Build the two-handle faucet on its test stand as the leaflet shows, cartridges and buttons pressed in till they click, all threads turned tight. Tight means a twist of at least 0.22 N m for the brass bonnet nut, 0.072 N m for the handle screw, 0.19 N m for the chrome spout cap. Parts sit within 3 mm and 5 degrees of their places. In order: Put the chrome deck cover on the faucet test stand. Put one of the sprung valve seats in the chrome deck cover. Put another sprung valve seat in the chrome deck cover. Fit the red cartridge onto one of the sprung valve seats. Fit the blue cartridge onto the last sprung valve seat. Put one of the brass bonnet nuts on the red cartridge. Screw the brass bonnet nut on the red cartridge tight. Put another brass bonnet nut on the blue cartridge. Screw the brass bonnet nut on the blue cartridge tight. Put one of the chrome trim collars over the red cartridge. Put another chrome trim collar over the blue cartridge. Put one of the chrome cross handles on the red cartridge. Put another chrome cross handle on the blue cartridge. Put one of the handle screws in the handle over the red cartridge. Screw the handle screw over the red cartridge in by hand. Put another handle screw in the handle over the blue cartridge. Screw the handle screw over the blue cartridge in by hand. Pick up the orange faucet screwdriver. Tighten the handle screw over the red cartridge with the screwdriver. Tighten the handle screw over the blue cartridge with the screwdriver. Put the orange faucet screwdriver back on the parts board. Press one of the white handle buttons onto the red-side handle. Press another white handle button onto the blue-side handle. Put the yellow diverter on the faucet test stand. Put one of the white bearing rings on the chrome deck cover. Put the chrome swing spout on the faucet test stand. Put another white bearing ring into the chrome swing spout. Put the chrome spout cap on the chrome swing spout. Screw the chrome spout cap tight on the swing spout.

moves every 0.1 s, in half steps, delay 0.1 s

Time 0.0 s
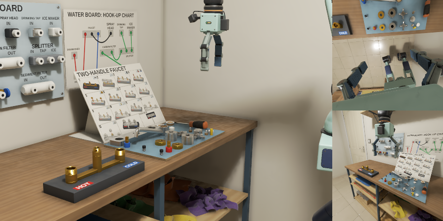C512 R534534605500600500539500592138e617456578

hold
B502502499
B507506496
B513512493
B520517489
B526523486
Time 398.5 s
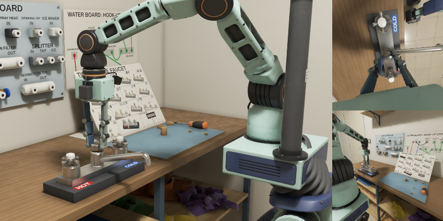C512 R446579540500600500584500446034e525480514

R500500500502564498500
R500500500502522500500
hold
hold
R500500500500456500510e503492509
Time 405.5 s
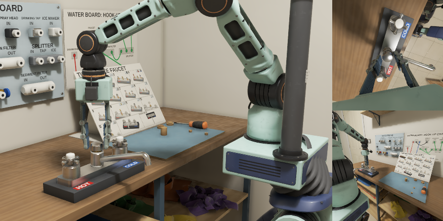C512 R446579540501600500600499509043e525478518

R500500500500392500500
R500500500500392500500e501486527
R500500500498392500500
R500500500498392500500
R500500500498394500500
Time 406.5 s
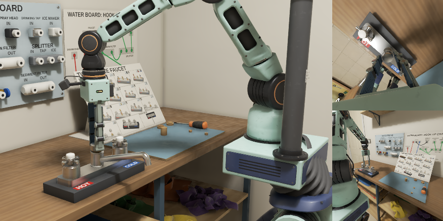C512 R446579540500600500448500585043e525471535

R500498500500392500500
R500498500500394500500
R500500500498392500500
R500502500498392500500
R500500500500392500500e498498520
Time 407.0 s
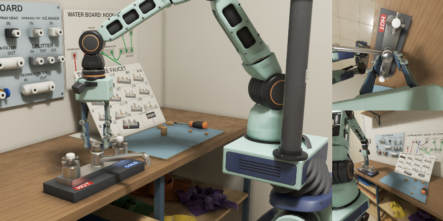C512 R446579540501600500400501500043e524470542

R500500500500392500500
R500500500498392500500
R500500502498392500500
R500498500498400500460e499498516
R500500498498440500460
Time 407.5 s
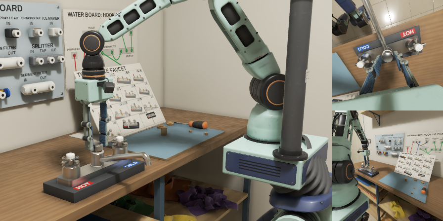C512 R446579540501600500448500415043e523469549

R500500498500488500460
R500502500500544500465
R500502500500588500500
R500502500502604500500
R500502500502608500500
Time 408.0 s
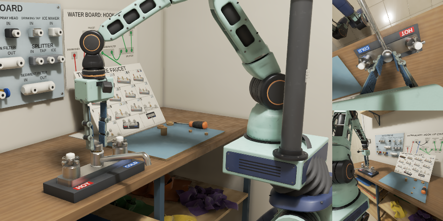C512 R446579540501600499427500432035e523469548

R500502500502606500500
R500502500502608500500e501504470
R500502500502608500500
R500502500502606500500
R500502500500606500500
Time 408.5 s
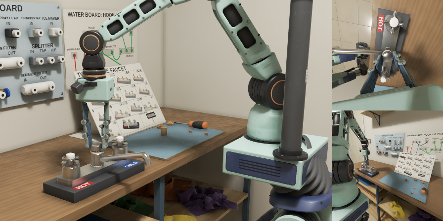C512 R446579540500600500403500525035e524470541

R500502500500610500500e501506470
R500502500502608500500
R498502500502608498500
R498502500500608500500
R500502500502608500500
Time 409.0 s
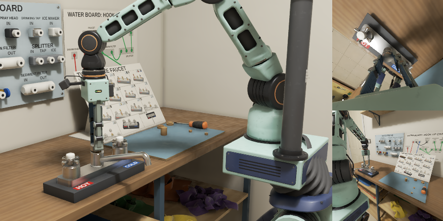C512 R446579540501600500471501596035e524471534

R498502500502608500500e502510466
R498502500502608500500
R498502500502608500500
R498502500502608500500
R498502500502610500500e501518462
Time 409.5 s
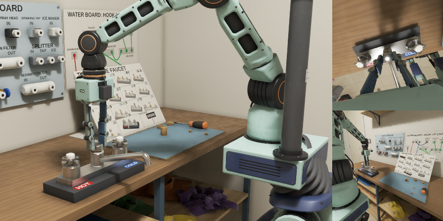C512 R446579540500600499566501575035e525473527

R498502500502608498500
R498502500502608498500
R498500500502606500500
R498500500502608500500e499524461
R498500500502608500500
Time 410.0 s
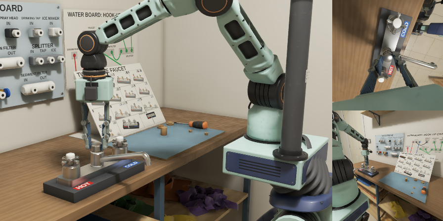C512 R446580540500600499599500483035e525478518

R498500500502610500500
R498500500502600500500
R498500500502562500500
hold
hold
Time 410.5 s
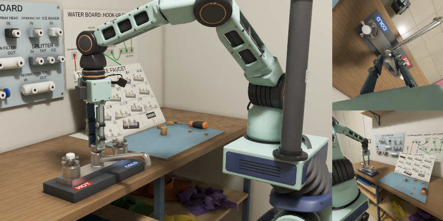C512 R446580540501600500557499418035e524484510

hold
R500500500500454502510e503492509
R500500500500410502508
R500500500500392500500
R500500500500390500500
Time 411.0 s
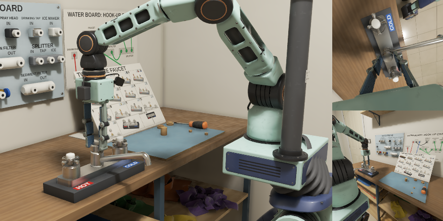C512 R446580540500600500586500449043e525482512

R500500500498392500500
R500500500498392500500e501480531
R500500500500392500500
R500500500500392500500
R500500500498392500500
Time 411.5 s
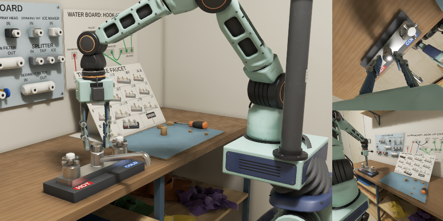C512 R446580540500600500588500547043e525476521

R500500500498392500500e499488530
R500500500500392500500
R500500500500394500500
R500498500498392500500
R500500500498390500500e499492526
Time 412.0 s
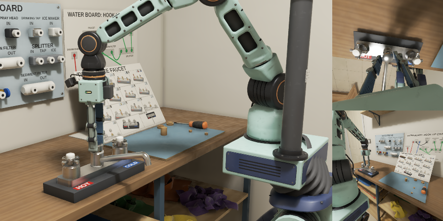C512 R446580540500600500506500600043e525472530

R500500500498392500500
R500500500500394500500
R500500502500392500500
R500500500498392500500
R500500500498392500500e498496520
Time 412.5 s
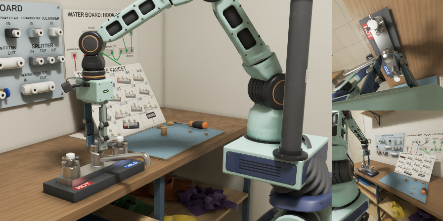C512 R446580540500600500418500557043e524470538

R500500500500392500500
R500500498500392500500
R500500500498392500500
R502500502498394500500
R500500500498394500500
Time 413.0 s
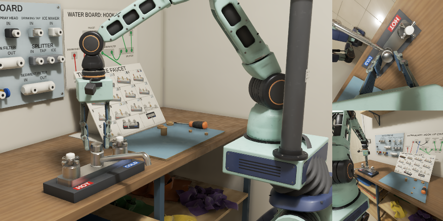C512 R446580540501600500408500460043e523470545

R500500500500392500500e499500518
R500500500500400502460
R500500500498438500460
R500498502498488500460
R498500500500544500500
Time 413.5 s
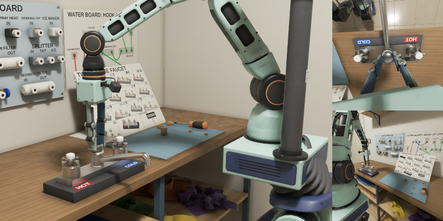C512 R446580540501600500463500407035e523469550

R498500500502588500500
R498500500502608500500e505500472
R500500500502610500500
R500500500502608500500
R500500500502608500500
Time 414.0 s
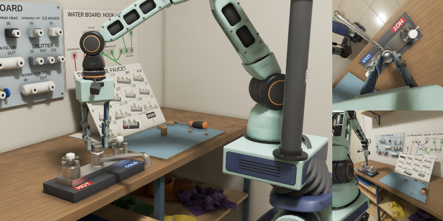C512 R446580540500600499406500466035e524469546

R500500500502608500500e501504470
R500500500502610498500
R500500500502608498500
R500500500500608500500
R500500500500606500500e501506472
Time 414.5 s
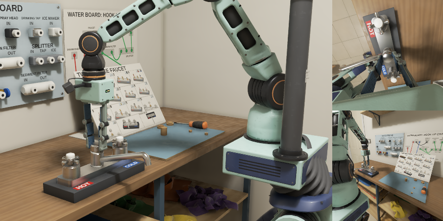C512 R446580540500600500422500562035e524470539

R500500500502608500500
R500500500502608498500
R500500500502610500500
R500500500502608500500
R500500498502608500500e502512464
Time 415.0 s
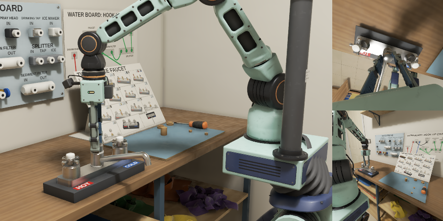C512 R446580540500600499512501599035e524472532

R500500498502608500500
R500500498502608500500
R500500498502608498500
R500500498502608498500e499520461
R500500498502606498500
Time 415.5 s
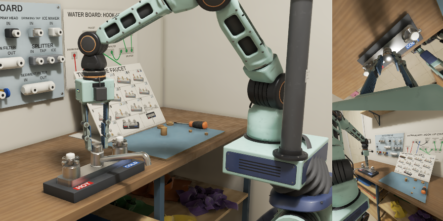C512 R446580540500600499591500542035e525475523

R498500498502608498500
R498500498500608500500
R498500498500608500500e496526463
R498500498500608500500
R498500498502598500500
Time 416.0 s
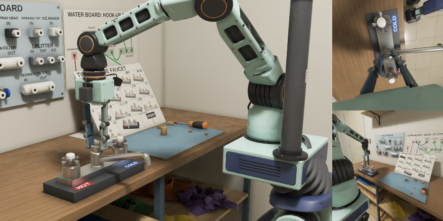C512 R446580540500600500583500445035e525481514

R498500498502562500500
hold
R498498498500504500500
hold
hold
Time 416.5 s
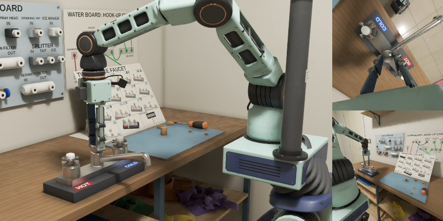C512 R446580540501600500556499417035e524484509

R500500500500500500500
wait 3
R500500500500452500510
R498500500498406502508
R500498500498392500500
R500498500500390500500e503478531
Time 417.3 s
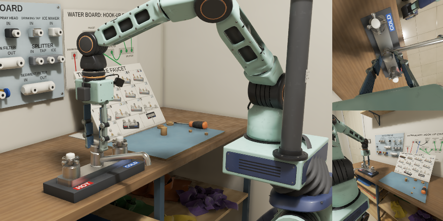C512 R446580540500600499586500449043e524481513

R500500500500390500500
R500500500498392500500
R500500500498392500500
R500500500498392500500e501486529
R500500500500392500500
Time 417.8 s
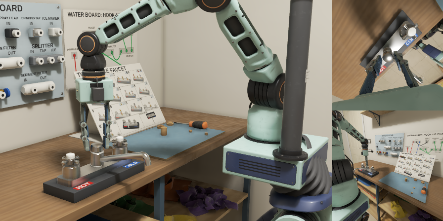C512 R446580540500600500588500547043e525476522

R500500500500394500500
R500498500498394500500
R500500502498392500500
R500500502498392500500e500492524
R502500500500392500500
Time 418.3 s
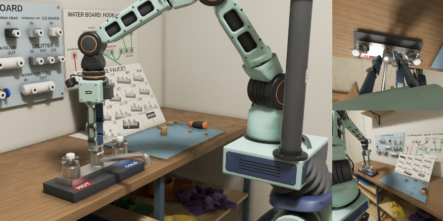C512 R446580540500600500507500600043e525472531

R500500498500392500500
R500500500498392500500
R500500500498394500500
R500498500500394500500
R500500500500392500500e498496520
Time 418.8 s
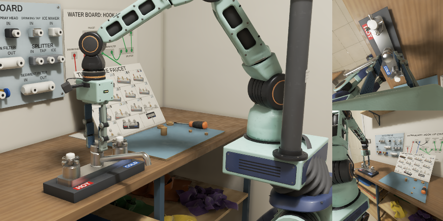C512 R446580540500600500419500558043e524470538

R500500500498390500500
R500500500498394500500
R500500502500394500500
R500500500500394500500e499500518
R500500500498394500500
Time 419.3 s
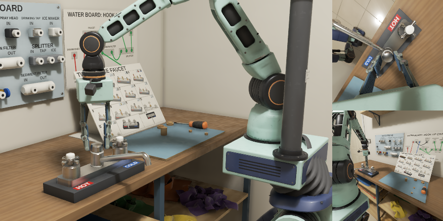C512 R446580540500600500408501461043e523470545

R500500498498390500500
R500500500498398500460
R500500500500440500460
R500500500500488500460
R500500500500544500500
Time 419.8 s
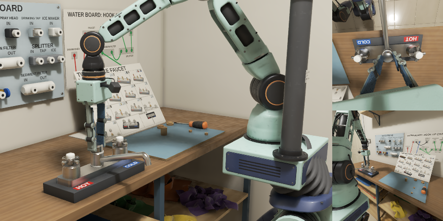C512 R446580540501600500462500407036e523470551

R500500500500588500500e505498474
R500500500500606500500
R500500500502608500500
R500500500502610500500
R500500500502610500500
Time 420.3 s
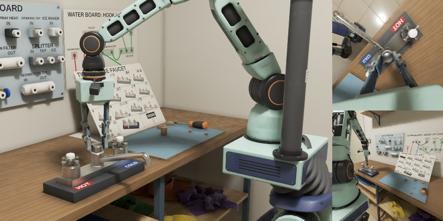C512 R446580540500600500405500467035e523470546

R500500500502608500500
R500500500502608500500e501506470
R500500500500610500500
R500500500500610500500
R500500500502610500500
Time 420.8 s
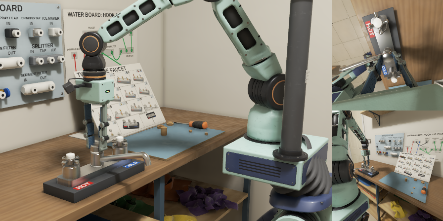C512 R446580540500600499423500564035e524470539

R500500500502610498500e500508467
R500500500500608500500
R500500500502610500500
R500500500502610500500
R500500500502608500500e500512465
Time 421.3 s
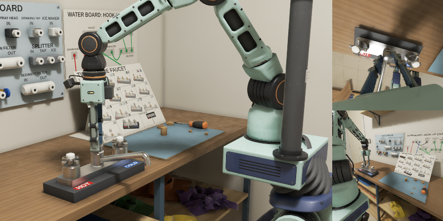C512 R446580540500600499516501599035e525472532

R500500500502608500500
R500500500502608498500
R498500500502588498500
R500500500502572498500e499514471
R500500500502564500500
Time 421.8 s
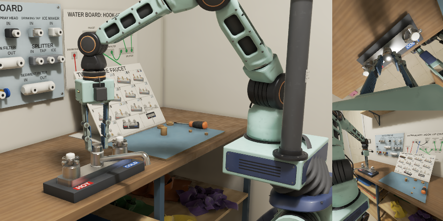C512 R446580540500600499588500547035e525475524

R500500500502564500500
R500500500502562498500
R500500500500562498500
R500500500500564500500
R500500500500560500500
